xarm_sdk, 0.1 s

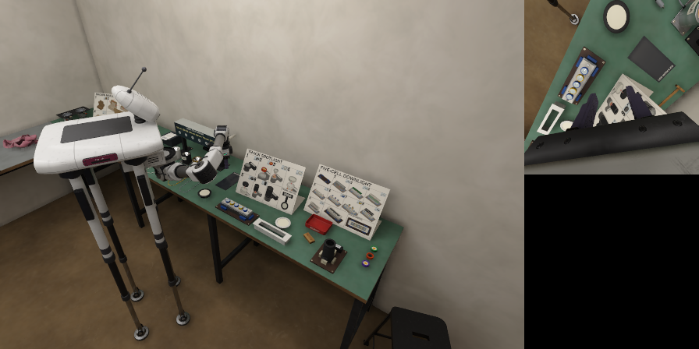R 582 14 264, 4 3 -100, 21 98 4, 51. Base. Camera 165 -1467 1247, 33 75 -57, 91 -40 0
arm.set_servo_cartesian([581.8, 14.2, 264.1, 177.8, 1.7, 167.8])
arm.set_gripper_position(394)
base.move(0.0, 0.0, 0.0)

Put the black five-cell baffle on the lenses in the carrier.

arm.set_servo_cartesian([592.8, 62.8, 285.1, 178.6, 4.6, 177.9])
base.move(0.1, 0.0, 0.0)
